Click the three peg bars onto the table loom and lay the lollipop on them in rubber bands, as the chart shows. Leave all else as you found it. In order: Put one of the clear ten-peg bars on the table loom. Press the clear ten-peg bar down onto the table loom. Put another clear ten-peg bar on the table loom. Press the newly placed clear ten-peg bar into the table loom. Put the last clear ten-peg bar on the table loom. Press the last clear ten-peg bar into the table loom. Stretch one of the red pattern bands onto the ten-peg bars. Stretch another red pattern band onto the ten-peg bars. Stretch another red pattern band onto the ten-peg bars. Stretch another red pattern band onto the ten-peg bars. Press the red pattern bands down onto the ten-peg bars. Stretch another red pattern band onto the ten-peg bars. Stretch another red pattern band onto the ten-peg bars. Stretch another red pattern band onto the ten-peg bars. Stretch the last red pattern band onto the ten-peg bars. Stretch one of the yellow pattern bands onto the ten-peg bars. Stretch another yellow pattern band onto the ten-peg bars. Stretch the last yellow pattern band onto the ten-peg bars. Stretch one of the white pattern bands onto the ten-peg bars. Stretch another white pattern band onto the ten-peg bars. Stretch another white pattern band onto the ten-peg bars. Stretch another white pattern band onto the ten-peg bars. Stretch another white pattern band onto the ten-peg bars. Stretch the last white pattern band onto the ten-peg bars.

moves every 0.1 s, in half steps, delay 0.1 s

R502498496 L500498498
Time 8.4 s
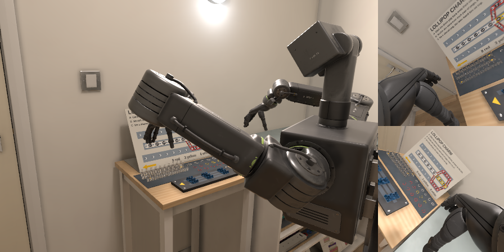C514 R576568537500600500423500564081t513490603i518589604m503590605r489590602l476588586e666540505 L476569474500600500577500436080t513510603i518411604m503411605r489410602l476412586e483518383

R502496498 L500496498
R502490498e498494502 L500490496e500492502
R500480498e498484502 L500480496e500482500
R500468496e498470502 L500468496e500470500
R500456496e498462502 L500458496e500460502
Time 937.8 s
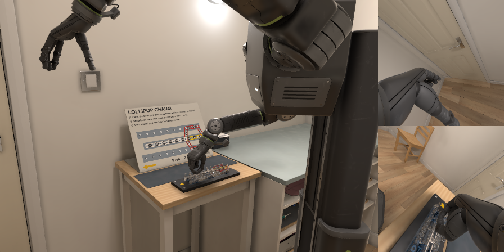C514 R509607495500600500418500443000t514536592i516545593m506537556r492535550l482534545e597541512 L429503412500600500600500492080t513510603i518411604m503411605r489410602l476412586e487451342

R500502508i501494496
R496500510t501507496i501493496m500501499r500500499l500501499
R494500514
R492500516500508500500t502508495i502492495m500501498r500501498
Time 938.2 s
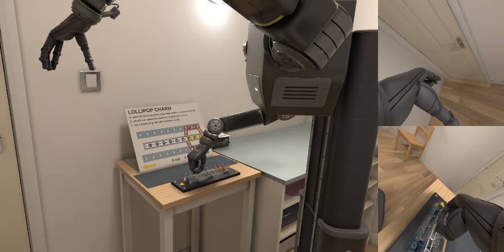C514 R509607496500600500418500443000t514537592i515545593m506537556r492535550l482534545e597541513 L429503412500600500600500492080t513510603i518411604m503411605r489410602l476412586e487451342

R492498516500516500500m500500498l500501499
R494496514500526500500l500501499
R496496508500532500500m500500498r499501499
R498496502502534500500l500500499
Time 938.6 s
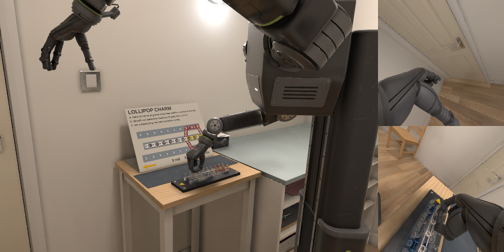C514 R508607499501600500413500451000t517537592i519544593m506537554r492536548l482535544e597542512 L429503412500600500600500492080t513510603i518411604m503411605r489410602l476412586e487451342

R500498496502534502500
R502500492502532502500r500500499
R502502492500528502500
R502504494500518500500
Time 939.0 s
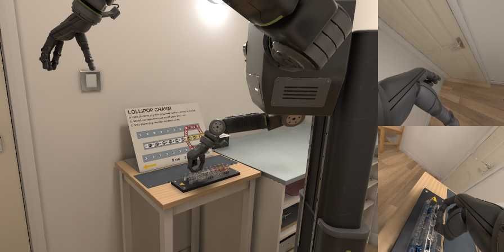C514 R507607498500600500405500469000t517537592i519544593m506538552r491536547l482535543e600545503 L429503412500600500600500492080t513510603i518411604m503411605r489410602l476412586e487451342

R502504494
hold
hold
hold
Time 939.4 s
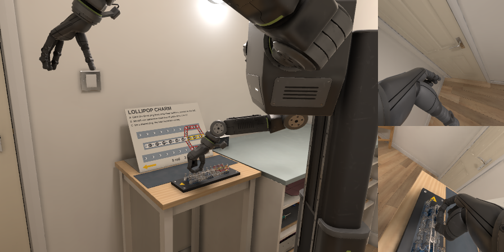C514 R507608498500600500403500474000t515538591i519544592m506538552r491536547l482535543e601547499 L429503412500600500600500492080t513510603i518411604m503411605r489410602l476412586e487451342

Rt501507496
hold
Rt501504497i498494497m500500501
Rr500499501l500500501
R502502500m500500502l500499501
Rt503506497i500493497
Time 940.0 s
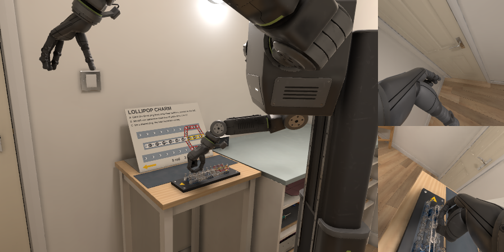C514 R507607497500600500403500474000t512537591i517543592m506538553r491536547l482535543e601547499 L429503412500600500600500492080t513510603i518411604m503411605r489410602l476412586e487451342

Rt502503498i500497498
Rt503502498i501497498m499500501r500500501l501500501
Ri501498498m499499503r500500502l501500502
Rt503506497i502495497m500499502
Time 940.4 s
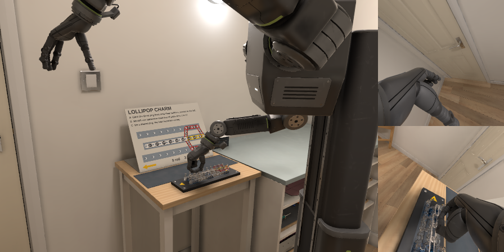C514 R507608498500600500403500474000t513535591i516543592m505537555r492535549l482534544e601547499 L429503412500600500600500492080t513510603i518411604m503411605r489410602l476412586e487451342

Rt502507497i501494497m500500499r500501500l500501500
R500500496500502500500t502506497i500495497m500500499r500500499l500500499
R498498492500506500500t501500499i498500499m500500502r500500501l500500501
R496498488500514500500t501493500i497507500m500499506r500499503l500499502
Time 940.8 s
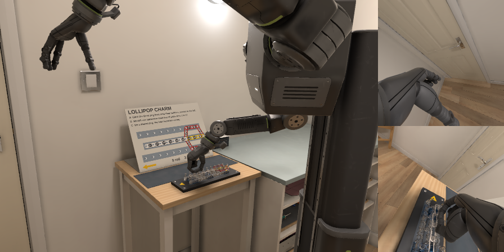C514 R507608498500600500403500475000t513536590i517543591m505537555r492536549l482535545e601547499 L429503412500600500600500492080t513510603i518411604m503411605r489410602l476412586e487451342

R494498486500520500500t502491500i499509500m500499506
R496500484500524500500i499508501m500500505
R500500484502526500500i499506501m500500502r500500502l500500501
R502498486502524500500t500498500m500501501l500500501e503510452
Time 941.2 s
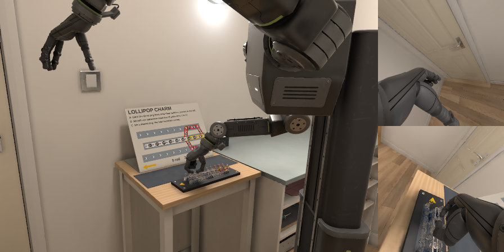C514 R506608496500600500401500486003t515528590i515551591m505536562r492535552l482534547e601549492 L429503412500600500600500492080t513510603i518411604m503411605r489410602l476412586e487451342

R504496488500520500500l500500501e506502470
R508496488500512500500i500499500r500500502l500500501e508498484
R508498488i500499500l500500501e508498488
R508496490500500500500e508496498
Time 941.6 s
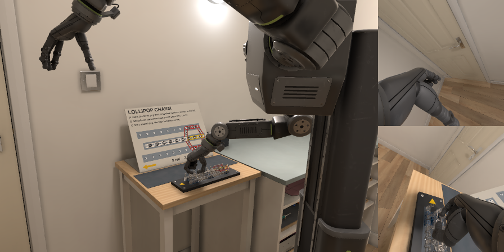C514 R507608494501600500400501496006t515526590i515553592m505537562r492535554l481534548e602550486 L429503412500600500600500492080t513510603i518411604m503411605r489410602l476412586e487451342

R506492494500492500500r500499501l501499502e504494514
R504488496500488500500e504492524
R502482498500488500500e502492526
R500476500500488500500
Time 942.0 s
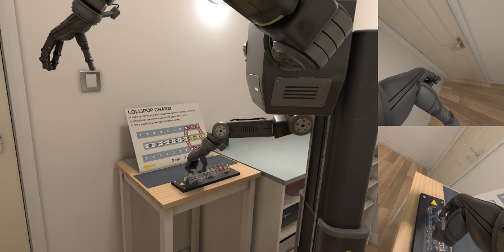C514 R508607493501600500400501493006t515526590i515552592m505537562r492534556l482533550e603549487 L429503412500600500600500492080t513510603i518411604m503411605r489410602l476412586e487451342

R500474502500482500500
R500476504500478500500
R500480504500478502500
R500484504500482502500
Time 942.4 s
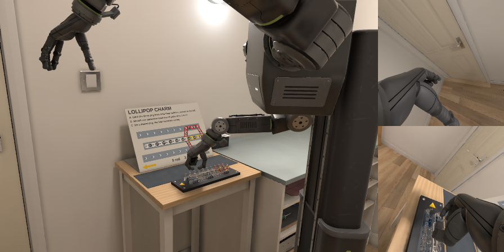C514 R507602493501600501402501482006t515526590i515552592m505537562r492534556l482533550e603547493 L429503412500600500600500492080t513510603i518411604m503411605r489410602l476412586e487451342

R500488502500486500500
hold
hold
hold
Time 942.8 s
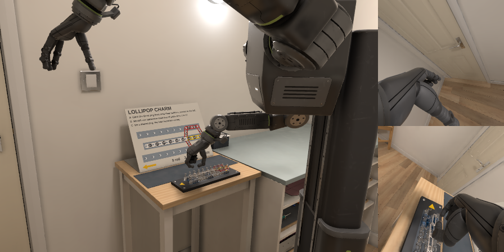C514 R507601493500600501403501475006t515526590i515552592m505537562r492534556l482533550e602545499 L429503412500600500600500492080t513510603i518411604m503411605r489410602l476412586e487451342

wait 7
Rt503502501i500503501m500500501
Rt520511502i498517507m499502514r500499504l500500501
Rt535525496i501545505m498523537r499506526l500500512
Rt537539484i506559492m498566538r495540545l493518534
